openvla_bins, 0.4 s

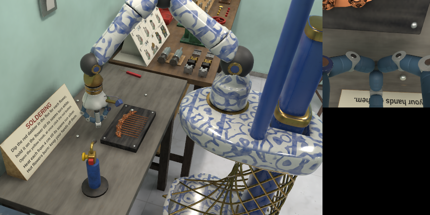R -240 58 1174, -6 79 61, -69 41 -60, 6, tips 0 -11 132, 10 5 132, -10 5 132. Base. Camera 821, 6 -79 -61

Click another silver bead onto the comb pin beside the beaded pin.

177 103 148 132 59 74 0 128 128 128 128 128 128 128 128 128 128 128 128
